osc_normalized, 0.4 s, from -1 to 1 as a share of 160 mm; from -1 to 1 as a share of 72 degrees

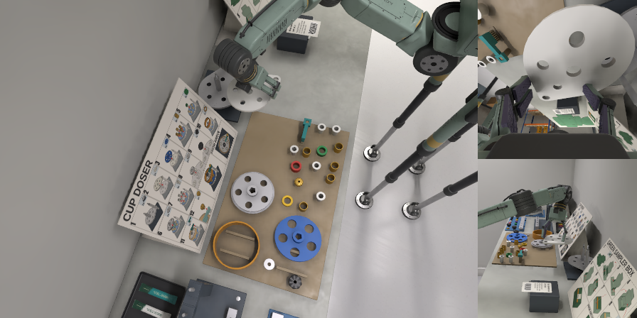R 694 201 166, -16 -40 -90, 96 -28 -5, 90. Base. Camera 537 753 961, 17 -35 -92, -95 -29 -7

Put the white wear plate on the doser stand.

[0.468, -0.206, 0.216, 0.004, 0.001, 0.394, -0.30, 0.000, 0.000, 0.000]
